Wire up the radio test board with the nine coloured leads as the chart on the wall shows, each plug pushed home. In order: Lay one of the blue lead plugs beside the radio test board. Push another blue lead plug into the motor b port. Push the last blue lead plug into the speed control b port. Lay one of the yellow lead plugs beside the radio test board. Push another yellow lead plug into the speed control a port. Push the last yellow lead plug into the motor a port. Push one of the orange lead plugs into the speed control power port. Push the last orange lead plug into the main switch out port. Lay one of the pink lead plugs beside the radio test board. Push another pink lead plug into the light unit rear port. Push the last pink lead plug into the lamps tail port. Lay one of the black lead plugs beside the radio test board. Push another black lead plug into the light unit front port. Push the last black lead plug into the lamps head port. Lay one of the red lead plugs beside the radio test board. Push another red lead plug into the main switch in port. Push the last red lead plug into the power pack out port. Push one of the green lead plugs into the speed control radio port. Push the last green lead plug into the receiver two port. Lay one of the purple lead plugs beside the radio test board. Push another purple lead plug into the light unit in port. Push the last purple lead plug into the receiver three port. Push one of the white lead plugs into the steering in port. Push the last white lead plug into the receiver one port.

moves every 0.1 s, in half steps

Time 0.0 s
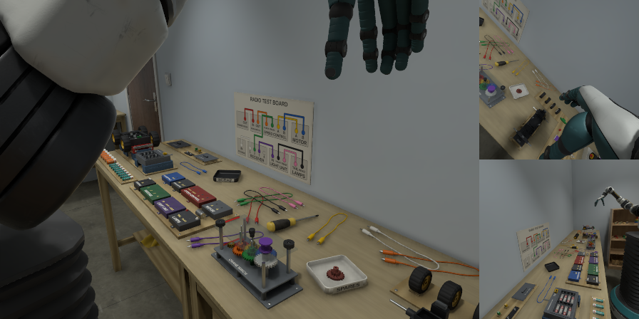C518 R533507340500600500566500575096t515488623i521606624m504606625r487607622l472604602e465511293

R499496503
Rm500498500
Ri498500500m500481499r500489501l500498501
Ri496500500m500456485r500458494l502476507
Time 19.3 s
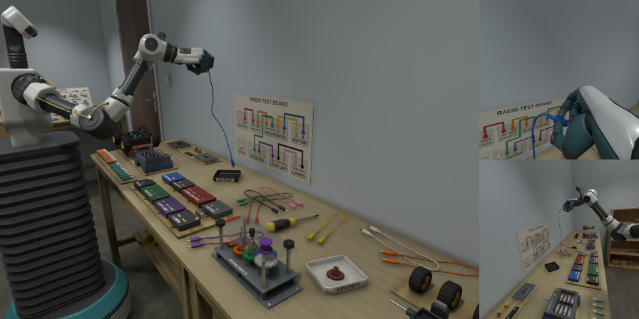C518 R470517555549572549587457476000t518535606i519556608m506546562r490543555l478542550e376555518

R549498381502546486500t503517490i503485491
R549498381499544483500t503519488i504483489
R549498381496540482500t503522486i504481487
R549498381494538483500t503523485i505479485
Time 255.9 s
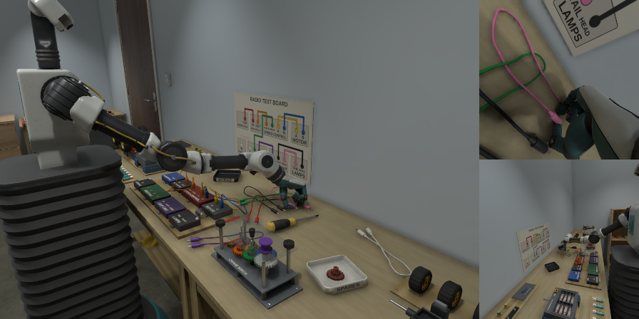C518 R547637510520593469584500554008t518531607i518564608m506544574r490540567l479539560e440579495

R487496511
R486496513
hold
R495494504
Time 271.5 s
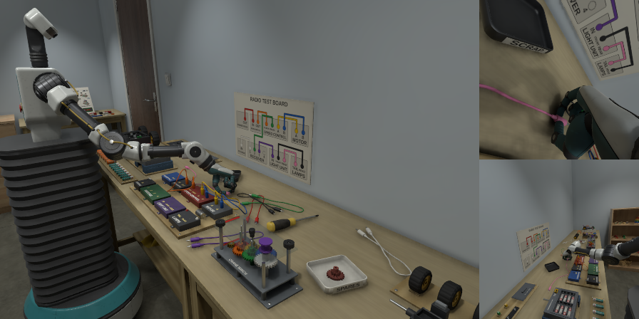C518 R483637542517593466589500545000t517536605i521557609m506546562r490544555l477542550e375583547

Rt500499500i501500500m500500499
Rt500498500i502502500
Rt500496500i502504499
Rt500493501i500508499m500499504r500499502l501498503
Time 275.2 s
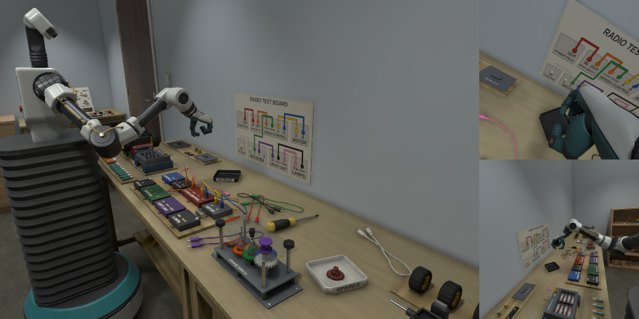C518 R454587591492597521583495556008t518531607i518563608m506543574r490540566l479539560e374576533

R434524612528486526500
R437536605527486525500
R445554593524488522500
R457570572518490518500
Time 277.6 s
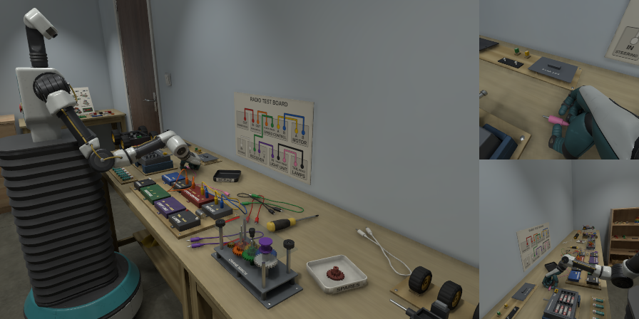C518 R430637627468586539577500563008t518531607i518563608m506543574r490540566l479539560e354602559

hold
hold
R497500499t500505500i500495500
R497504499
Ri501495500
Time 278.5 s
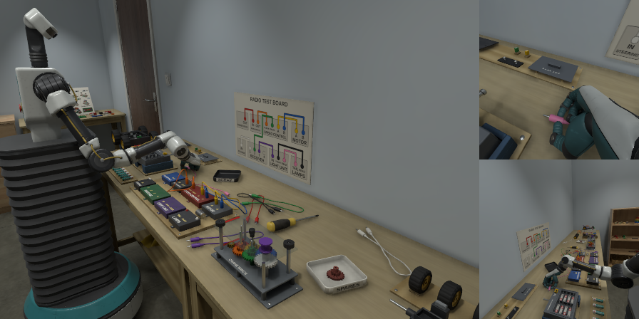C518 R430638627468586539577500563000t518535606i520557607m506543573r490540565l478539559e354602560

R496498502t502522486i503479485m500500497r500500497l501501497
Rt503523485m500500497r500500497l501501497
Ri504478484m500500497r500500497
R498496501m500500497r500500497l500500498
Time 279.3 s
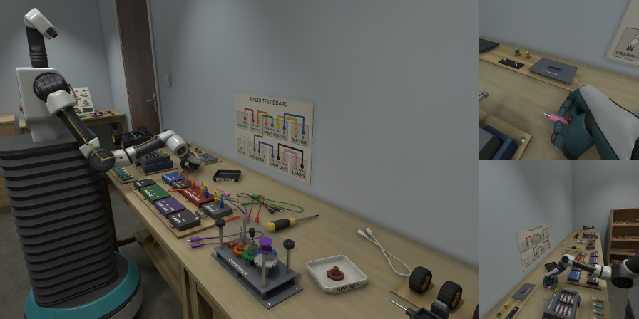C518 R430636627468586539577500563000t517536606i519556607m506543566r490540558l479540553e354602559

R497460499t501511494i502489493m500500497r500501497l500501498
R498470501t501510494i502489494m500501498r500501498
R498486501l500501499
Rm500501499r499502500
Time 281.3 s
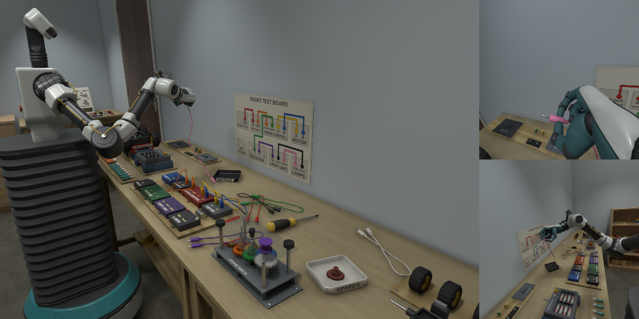C518 R430555627472566570579474556001t517535606i521556607m506546563r490543556l478542550e376575535

R498362501510496502500
R498366501507496501500
R501392502504496494500
R504420505499496483500
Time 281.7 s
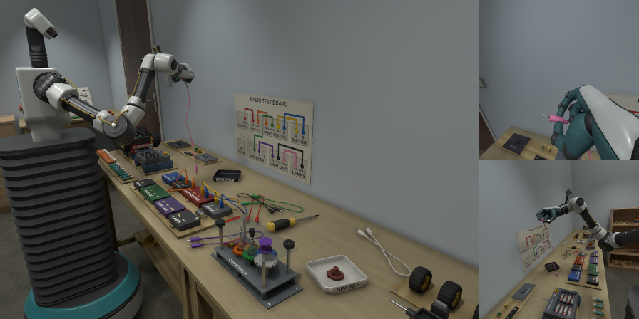C518 R430527627470562573577470557001t517535606i521556607m506546563r490543556l478542550e385565543

R520442508490496465500
R530452512484492448500
R538466515479490437500
R540476514477488433500t503513493i500489493
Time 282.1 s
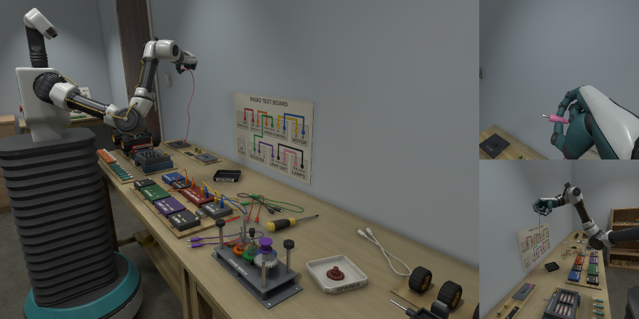C518 R437518629489575565561454564001t517535606i521556607m506546563r490543556l478542550e391561558

R539484512473486435500t504515492i501487492
R539488512472484436500t504518490i500484490
R538490515468482438500t504520488i500482488
R538494515467482440500t504521486i504481486
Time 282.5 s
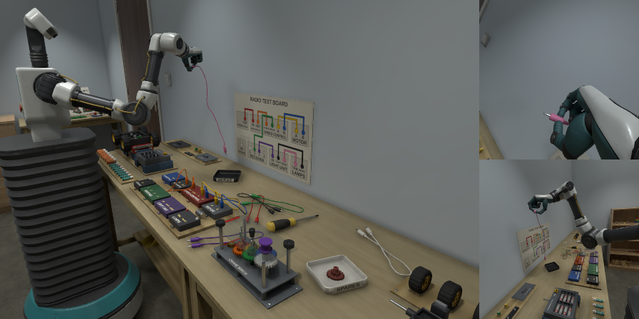C518 R447516630518585550531447579000t518536606i519556608m506546563r490543556l478542550e393555571

R538496515467480440500
R537498513466478443500t503517490i503485490m500500499
R537496513465474446500t502513493i503488493r500501499
R536496511463472447500t501510494i502490494
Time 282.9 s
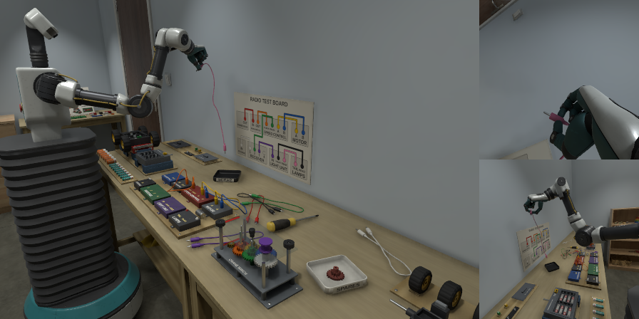C518 R456516633544582535499461592000t519536606i519556608m506546562r490543555l478542550e394549582

R534498510465474450500
R531498509469476457500m500500501
R526498508474478464500
R519498507479480470500
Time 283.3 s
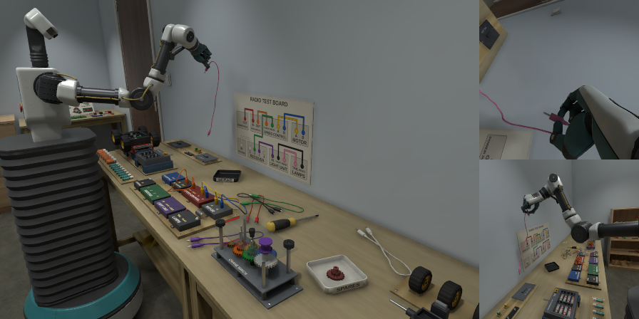C518 R464516634562573528474486596001t519535605i519556607m506546562r490544555l478542550e394543588

R509498505487488482500
hold
hold
Rt501511495r500499501
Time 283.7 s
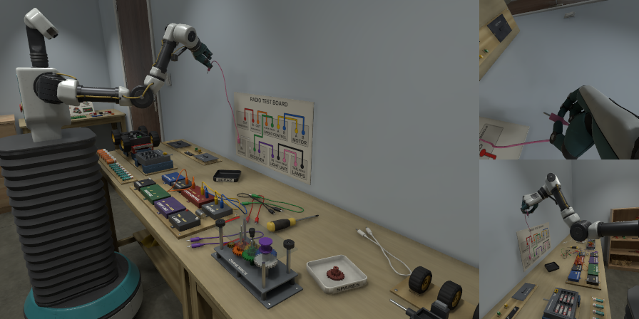C518 R466516635567570527468494595001t519535605i519556607m506546563r490544555l478542550e394541590

R496496500
hold
hold
hold
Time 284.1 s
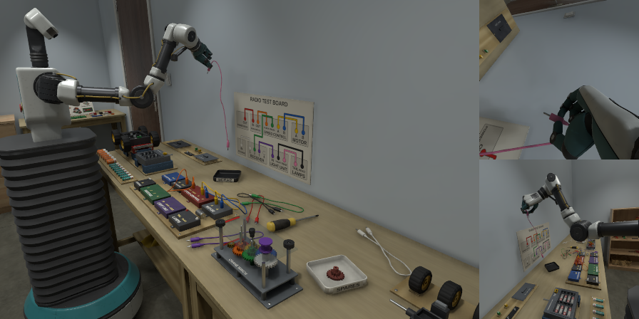C518 R466516635567570527468493595001t518535606i519556607m506546563r490543556l478542550e394541590

hold
B500499500
B499496500
B498490500
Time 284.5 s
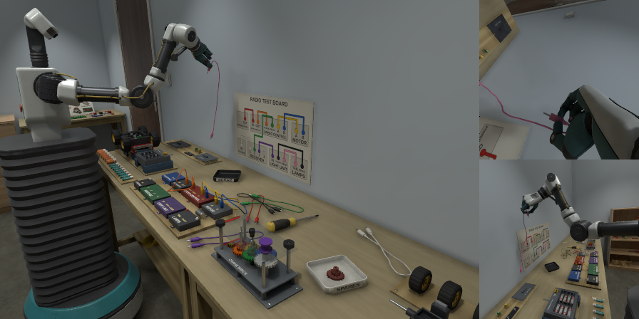C518 R466516635567570527468494595001t518535606i519556607m506546563r490543556l478542550e394541589

B496482500
B495475501
B494469501
B493464501
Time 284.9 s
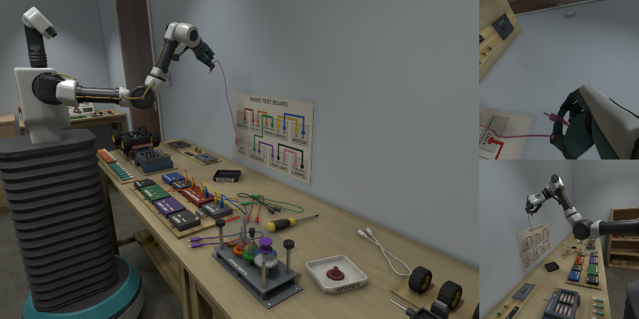C518 R470516625567570527468494595001t518535606i519556607m506546563r490543556l478542550e398541580

B492460501
B492457501
B491453501
B490451501
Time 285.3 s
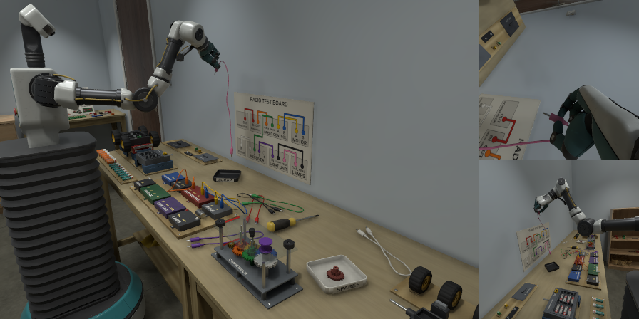C518 R477516609566570527468494595001t518535606i519556607m506546563r490543556l478542550e405541563

B490451501
B490450501
B491452501
B491453501
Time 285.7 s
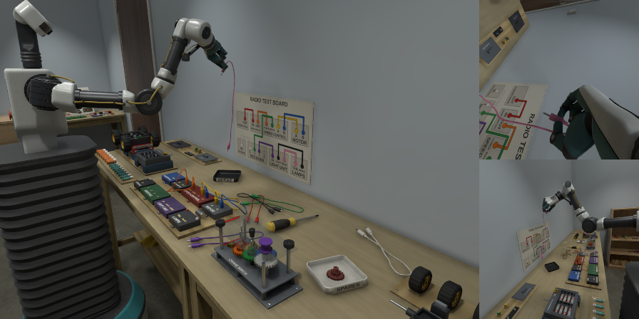C518 R486516590566570528468493594001t518535606i519556607m506546563r490543556l478542550e414541544

B492457501
Rt500511495 B492459501
B493464501
B494470501
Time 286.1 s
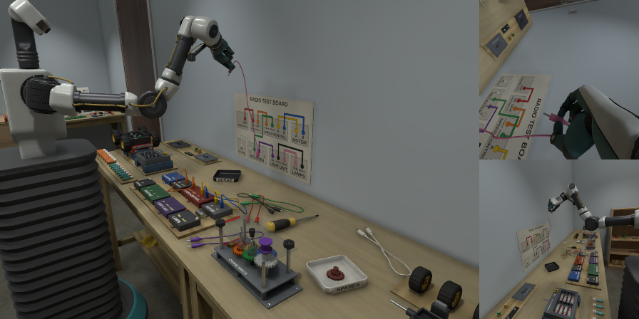C518 R493516574566570528467493594001t518535606i519556607m506546563r490543556l478542550e421541529

B495476500
B496483500
B498490500
hold
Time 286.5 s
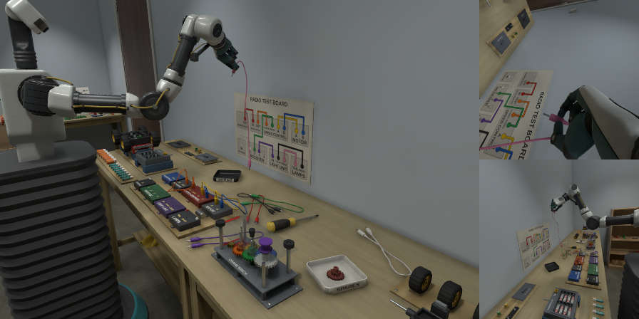C518 R496516567566570528467493594001t517535606i519556607m506546563r490543556l478542550e424541522

hold
hold
hold
hold
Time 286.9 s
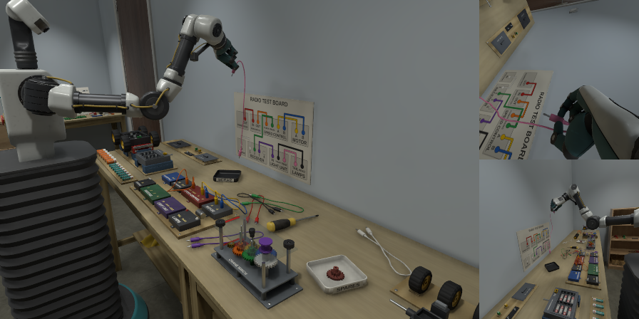C518 R496516568566570528467494594001t517535606i519556607m506546563r490543556l478542550e424541521

R496496497
hold
hold
hold
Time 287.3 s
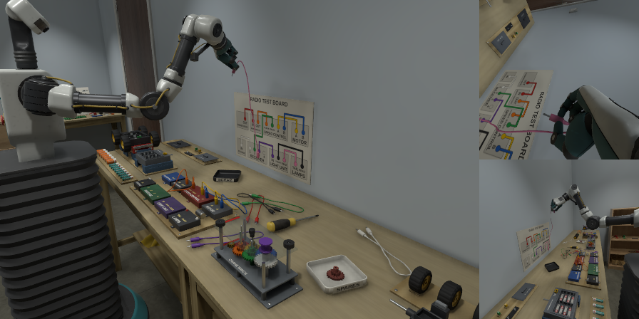C518 R496516567566570528467493594001t517535606i519556607m506546563r490543556l478542550e424541521

R497496504502500499500
R504498518510498493500
R514500538522498485500
R518502556531498481500
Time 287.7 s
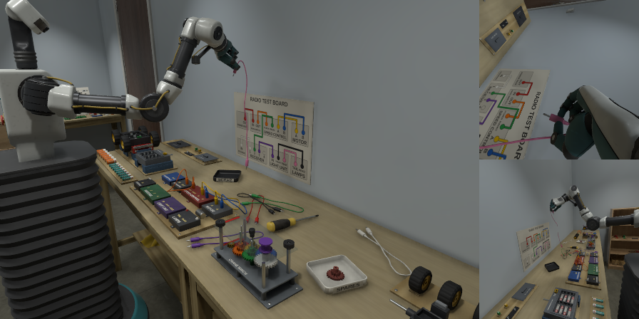C518 R498516571569565533466489593001t517535606i519556607m506546563r490543556l478542550e424544521

R522502565536500478500t501512494i502488493
R521500563534500479500t502515492i503486491
R517500554531502481500t502517490i502484489
R514498542526502485500t503519488i501482487
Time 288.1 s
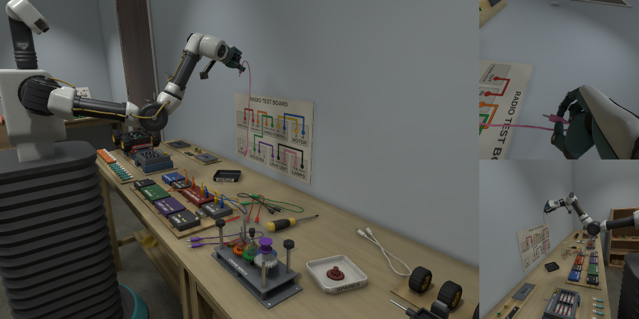C518 R503516583576546545464472589000t516535606i520556607m506546563r490543556l478542550e421552523

R508500531519502489500t504521486i504481485
R502496519511502495500t504521487i504481486
R499498507t503517490i503484489m500500499r500501499
Rt502512494i502488493m500500498r500501498
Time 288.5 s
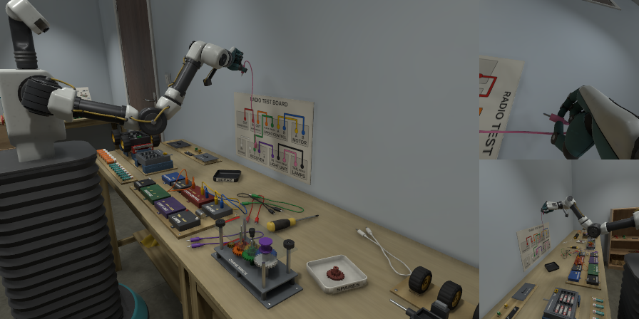C518 R505516588579538548464466587000t517536606i519556607m506546562r490543556l478542550e420555524

R496496500499500498500t502510495i502490494m500500499r500501499
R496496500
Rm500500501
hold
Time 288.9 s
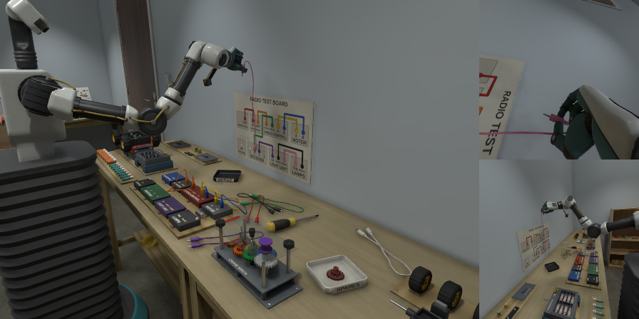C518 R505516588579538548463466587001t517535606i519556607m506546562r490544555l478542550e420555524

hold
hold
hold
hold
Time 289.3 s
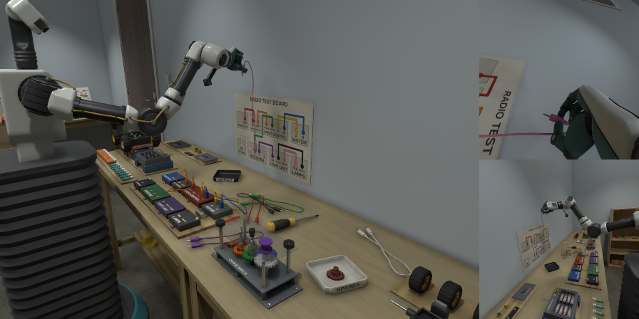C518 R505516588579538548463466587001t517535606i519556607m506546562r490544555l478542550e420555524

R494528496
R491562491
R488598484t502512494i503489493r500499501l500500501
R485610478t502511495i502490494
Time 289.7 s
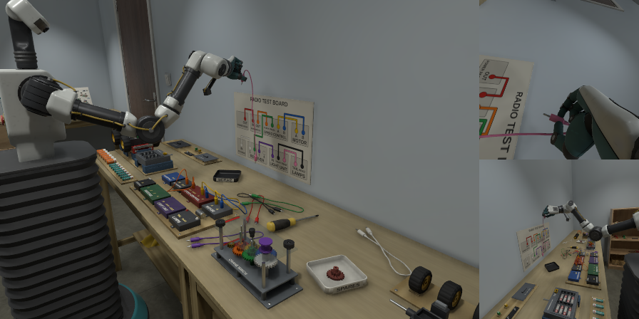C518 R504525587579538548464466587001t517535606i519556607m506546562r490544555l478542550e418564520

R481618469497504504500
R474614459491508509500
R466608448486514513500
R461602437482516518500t502512494i503489493
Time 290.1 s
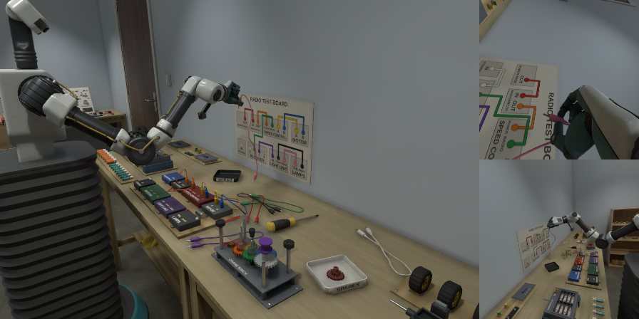C518 R499552578579544542470469590001t517535606i519556607m506546562r490543556l478542551e410580509

R458596427480520518500t502515492i503486491
R456590421478524519500t502517490i503484489
R457580423478526519500t503519488i504482487
R456568426480528518500t503522486i504481485
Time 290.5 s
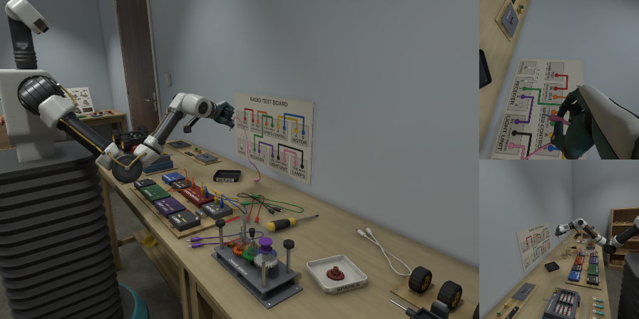C518 R491571562578559522488479597000t517535606i519556607m506546562r490543556l478542551e402591497

R452566423482532518500t504523484i504479483
R446568415482538518500
R439562409483542515500t504523485
R433556406485546514500
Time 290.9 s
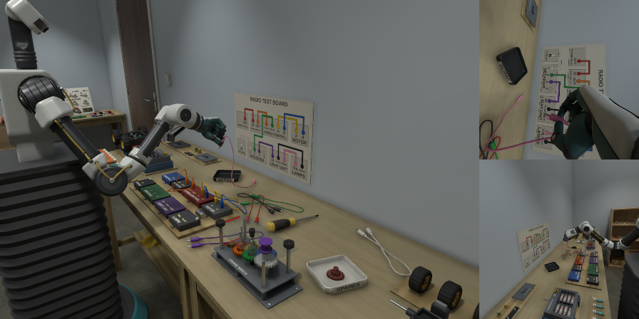C518 R481585544572569496514491599000t517536605i519556607m506546562r490543556l478542551e391598487

R428544406487548511500
R426532407490546507500
R427522413495542503500
R428516419497536499500
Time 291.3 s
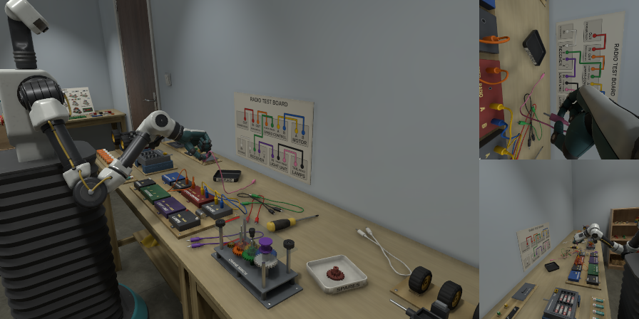C518 R466593524563572471544498590000t517536605i519556607m506546562r490543556l478542551e378603475

R428522419500534496500
R427534417504530494500
R433550425504522494500
R443562441504514494500
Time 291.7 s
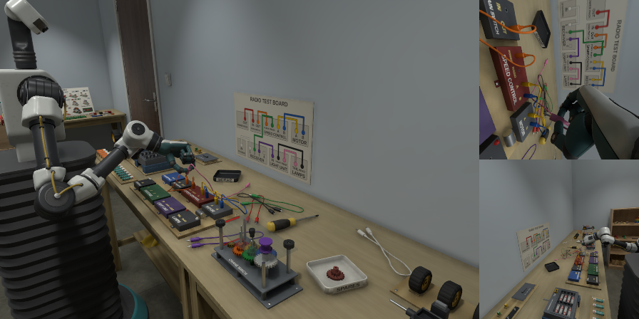C518 R454598509559570460560495580000t517536605i519556607m506546562r490543556l478542551e364596451

R457572456
R470576470t503519488i504481487r500501499l501500499
R480566481t502515491i503485490m500500499r500501498
R485554487499498503500t502511494i502489493l500501499
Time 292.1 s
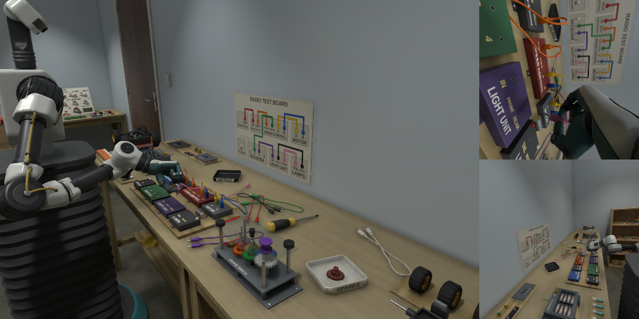C518 R446614499559569459563493577000t517536606i519556607m506546562r490544555l478542550e352589441

R492530493t501510495i502490494
R497512499498500501500t502510495r499500500l500500501
hold
hold
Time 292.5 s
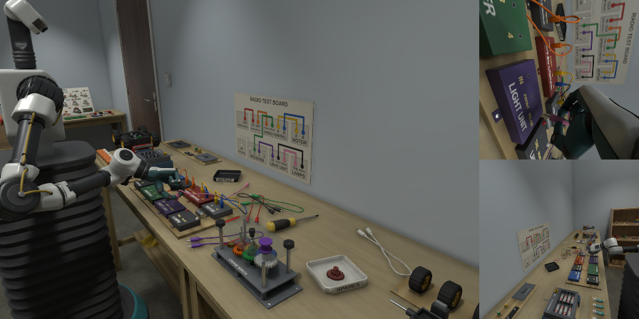C518 R445618498559570459563494578001t517535606i519556607m506546561r490544555l478543550e349590441

Rm500500501r500500501
hold
R501498502
R502500504
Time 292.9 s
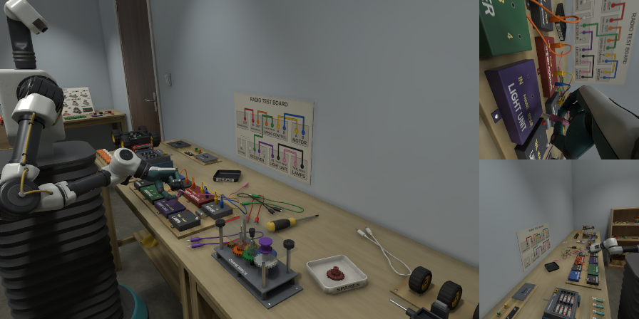C518 R445618498559570459563494578001t517535606i519556607m506546562r490544556l478542551e349589441

R503500505
hold
hold
hold
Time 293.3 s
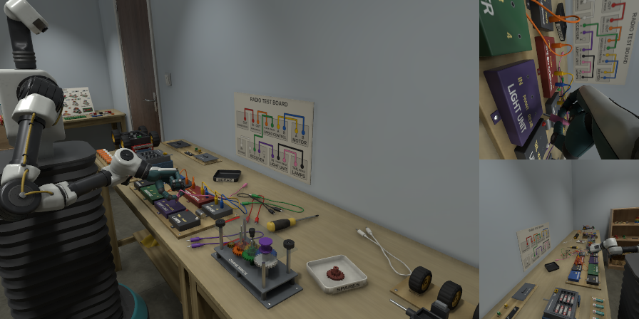C518 R445619499559570459563494578001t517535606i519556607m506546562r490544556l478542551e349590442

hold
hold
R499504503495500494500
R499510503489500487500
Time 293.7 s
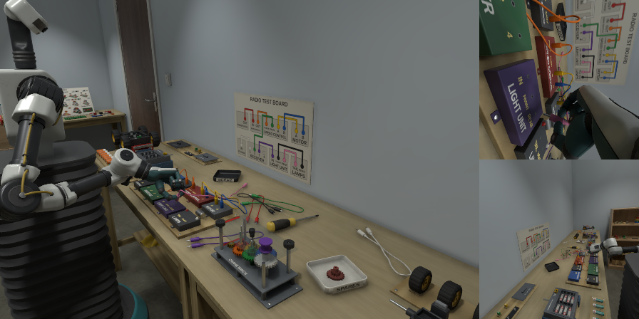C518 R445619498560568458562494578001t517535606i519556607m506546562r490544556l478542551e348591443

R497514504488500484500
R500512504490498483500
R500510504493498490500
R501508502
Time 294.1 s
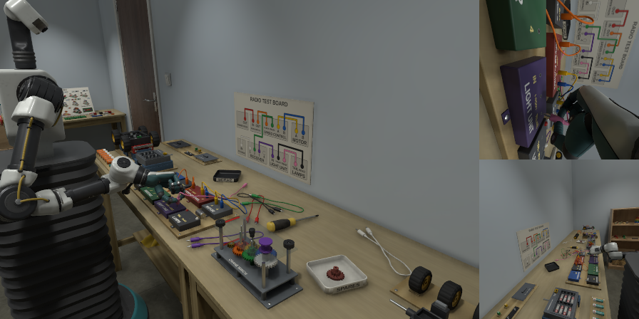C518 R445622499566559454561493579001t517535606i519556607m506546562r490544556l478542551e340597450

R501502502
hold
R499500503
Rt502513493i503487492
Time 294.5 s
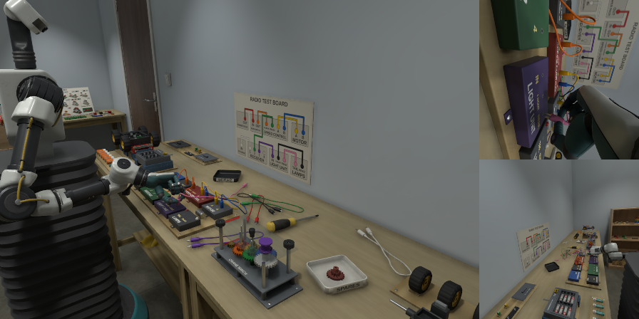C518 R445622498566559454561493579001t517535606i519556607m506546562r490544556l478542551e340597450

Rt502516491i503485490
Rt503519488i504482487
R501498502t503521486i504481485
Rt504523485i505479483
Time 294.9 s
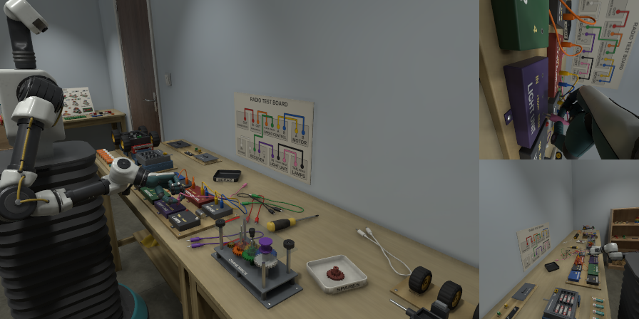C518 R445622499566559454561493579000t517535605i519556607m506546562r490544556l478542551e340597450

R501500502
R498500501t503519488i504482487r500500499
R495500503t502515492i503485490m500500499r500501498l500500499
R491498504t502511495i503489493
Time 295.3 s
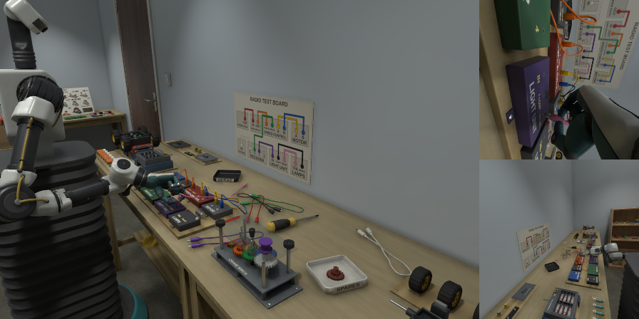C518 R445622498566559454561493579000t517536605i519556607m506546562r490544556l478542551e340597449

R489498505t502510495i502490494
R490498507r500499500
R493498508
R494498510t502513493i503487491m500500501r500500501l501500501
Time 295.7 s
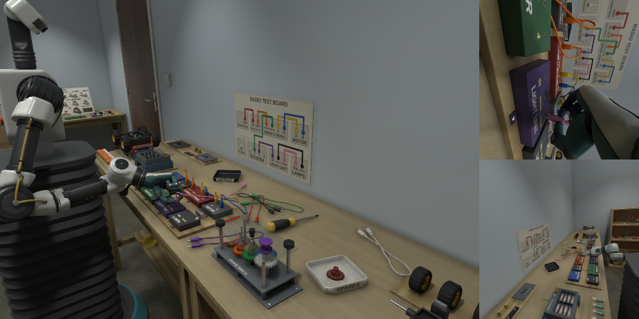C518 R443622499566559454561493579001t517535606i519557608m506546561r490543555l477542550e337598451

R494498512t502515492i504485490r500500501
Rt502518490i504483488
R496498506t503520488i505481486
Rt504522485i505479483
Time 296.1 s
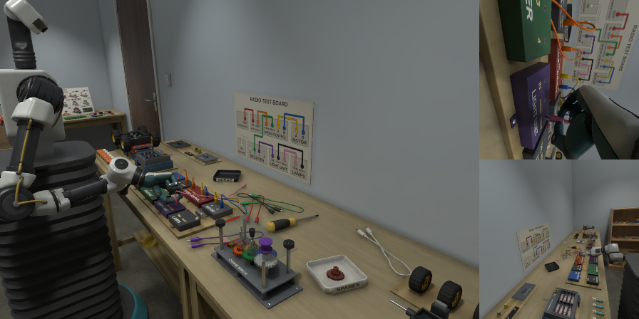C518 R443622500566559454561493579001t517536606i519557608m506546562r490543556l478542551e336599454

Rt504523484i505478482
hold
R498498505500500500500
R496500506499500498500
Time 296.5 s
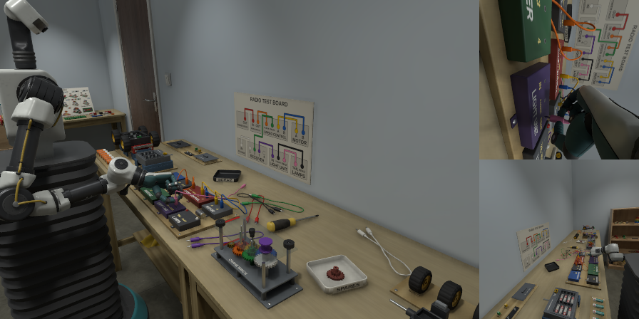C518 R443622500566559454561493579000t517536606i519557608m506546562r490543556l478542551e336599454

R495504504
R495508504498500496500
R497510504496500497500
hold
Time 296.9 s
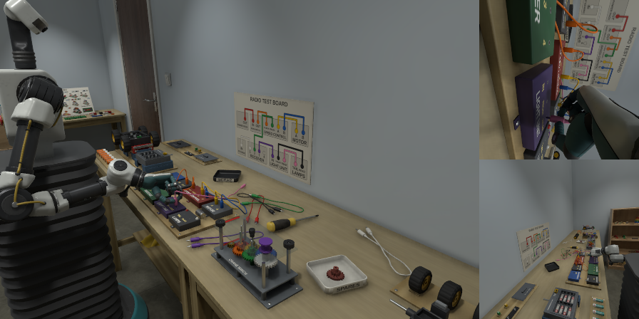C518 R442623500568556453561493579000t516536606i519557608m506546562r490543556l478542551e334600456

R499504503
hold
hold
hold
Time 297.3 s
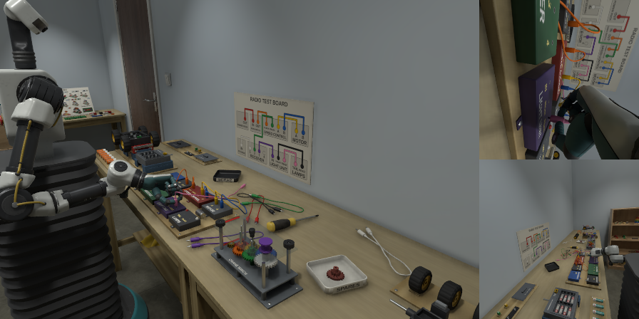C518 R442624500568556452561493579000t516536606i519557608m506546562r490543556l478542551e334600456

hold
R497504499
R496508497
R496514497
R498520496
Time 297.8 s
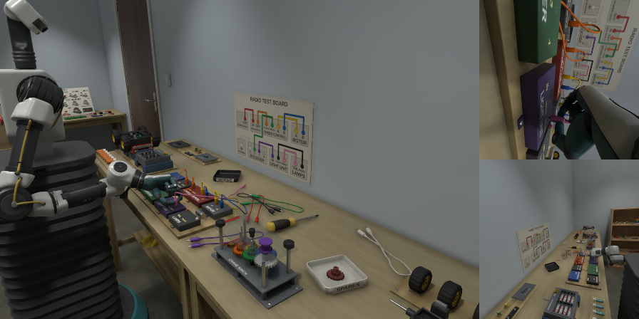C518 R442624500568556453561493579000t516536606i519557608m506546562r490543556l478542551e334599455

hold
R498516496
hold
hold
